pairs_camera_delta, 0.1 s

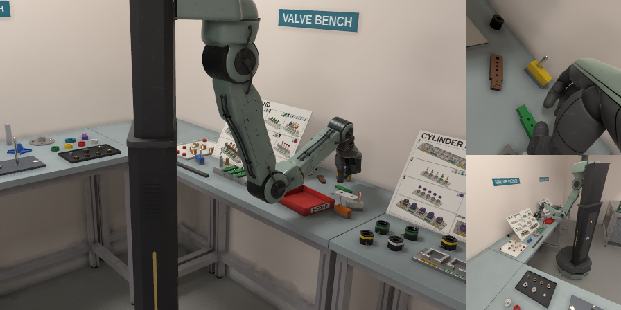R 413 95 1773, 5 95 31, 51 -28 81, 14, tips 22 33 129, 23 80 130, 8 52 89, -13 48 80. Base. Camera 666, 3 -95 -31

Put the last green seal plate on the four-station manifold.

position x=-3 y=+0 z=+3 rotation rx=+0.0 ry=+8.3 rz=+3.7 grip=+1 thumb thumb_x=+1 thumb_y=-1 thumb_z=+0 index index_x=+0 index_y=+0 index_z=+0 middle middle_x=+0 middle_y=+0 middle_z=+0 ring ring_x=+0 ring_y=+0 ring_z=+0 | base forward=+0 left=+0 turn_left=+0.0
